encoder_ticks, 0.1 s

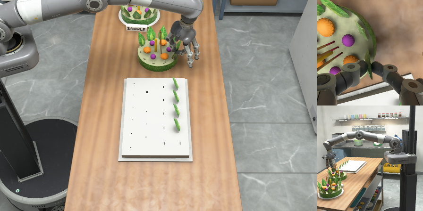R joints 16 70 4 39 -25 95 11, 764 -151 104, -11 16 -98, 56 -81 -20, 3, tips 0 -16 176, 30 95 176, 0 10 178, -30 95 176. Torso joints 869. Base. Camera 182 -1234 1293, 25 55 -80, 92 -40 1
2231,2847,2091,2495,1766,3128,2175,3,0,-16,176,30,95,176,0,10,178,-30,95,176,869,0,0,2048

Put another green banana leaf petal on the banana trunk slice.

2232,2852,2092,2497,1770,3116,2179,0,0,-8,172,30,95,176,0,0,174,-30,95,176,869,0,0,2048
